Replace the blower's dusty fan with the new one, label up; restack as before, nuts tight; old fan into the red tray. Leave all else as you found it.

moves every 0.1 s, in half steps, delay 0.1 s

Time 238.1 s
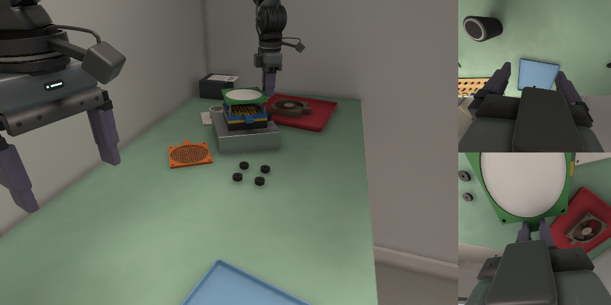C529 R528577477500600500482500598021e584476512 L454550321500600500552500585094e471463253

R500504502
R500508500
R502512500
R500514500
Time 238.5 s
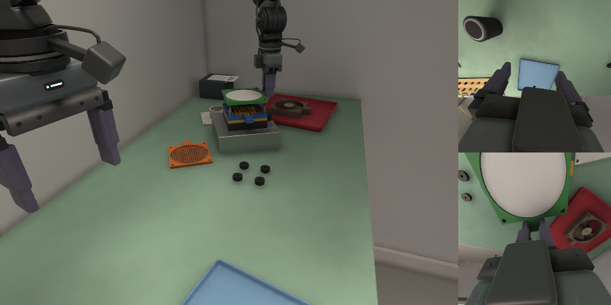C529 R528578477500600500482500598021e584477511 L454550321500600500552500585094e471463253

hold
R500502500
hold
hold
R500502500
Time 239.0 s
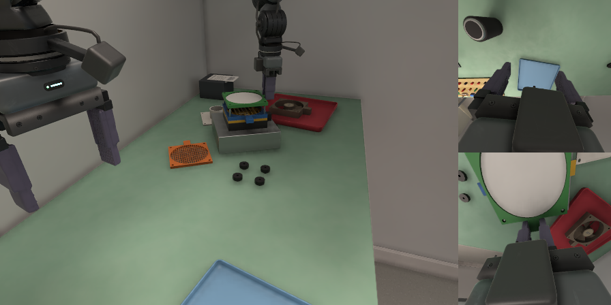C529 R528580477500600500482500598021e584477511 L454550321500600500552500585094e471463253

R500504500
R500510500
R500514500
hold
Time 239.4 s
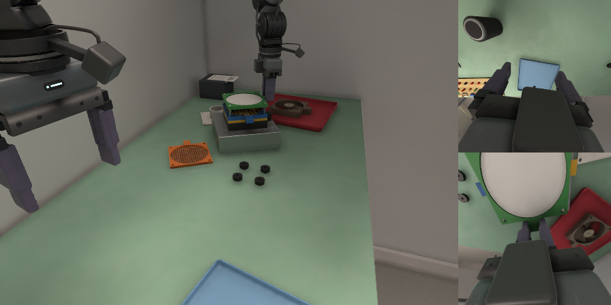C529 R528582477500600500482500598021e584478511 L454550321500600500552500585094e471463253

hold
hold
R500512500
R500522500
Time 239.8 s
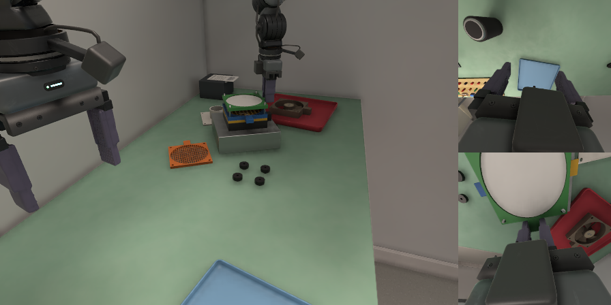C529 R528583477500600500482500598021e584479511 L454550321500600500552500585094e471463253

R500522500
R500516500
hold
hold
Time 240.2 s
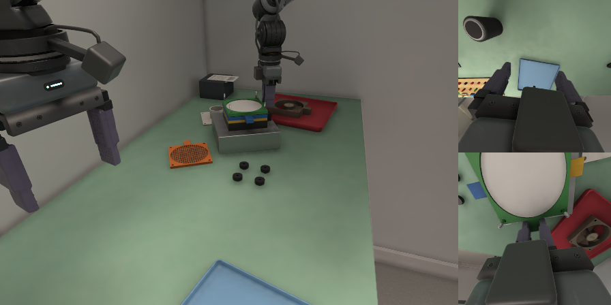C529 R528587477500600500482500598021e583481511 L454550321500600500552500585094e471463253

hold
R498500500500500500514
hold
R500500500
hold
